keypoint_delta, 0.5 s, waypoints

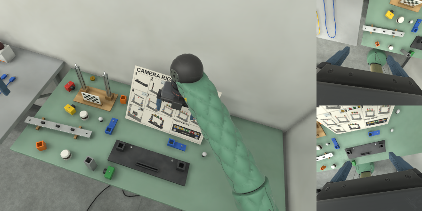R 107 608 380, 0 100 0, 96 0 -28, 110. L -552 619 458, 0 100 -1, 96 0 -28, 110. Base. Camera 978, 6 83 55, 100 -8 0

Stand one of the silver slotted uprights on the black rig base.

R503499496501501501501501501 L503497496500501501500500501 B504512488
